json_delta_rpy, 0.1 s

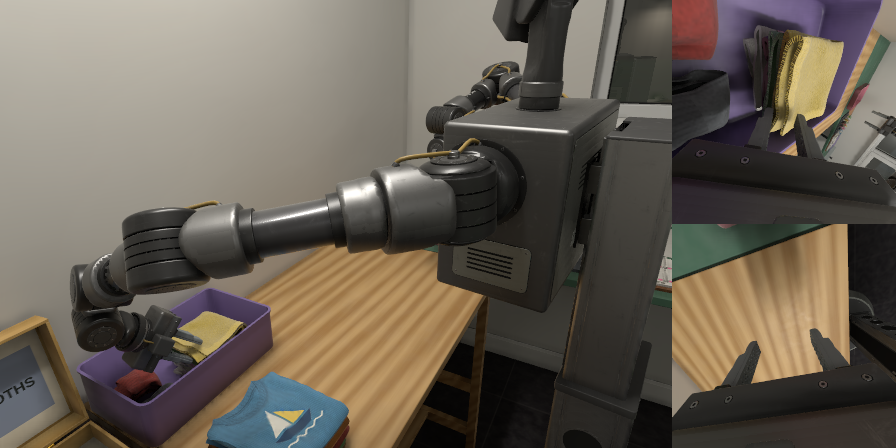R 380 -337 181, 4 0 -100, -100 -7 -4, 70. L 556 408 101, -4 -72 -70, -3 -70 72, 31. Base. Camera -161 784 662, 59 -71 -37, -78 -63 -4

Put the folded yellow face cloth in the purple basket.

{"left": {"position": {"x": 0.3, "y": 4.5, "z": 2.2}, "rotation": {"roll": 0.7, "pitch": -0.1, "yaw": 0.5}, "grip": 0.36}}
